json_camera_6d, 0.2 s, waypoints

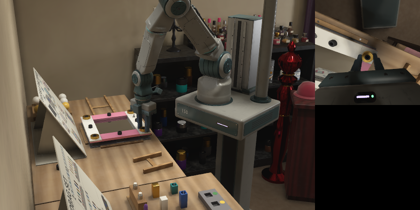R -59 95 1683, 0 93 37, 73 25 -64, 33. Base. Camera 760, 0 -93 -37
{"arm": {"position": [-0.059, 0.095, 1.683], "rotation": [0.683, -0.275, 0.676, 0.730, 0.252, -0.635], "gripper": 0.033}, "base": [0.000, 0.000, 0.000]}

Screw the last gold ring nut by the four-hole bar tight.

{"arm": {"position": [-0.060, 0.094, 1.683], "rotation": [-0.128, -0.371, 0.920, 0.992, -0.047, 0.119], "gripper": 0.045}, "base": [0.000, 0.000, 0.000]}
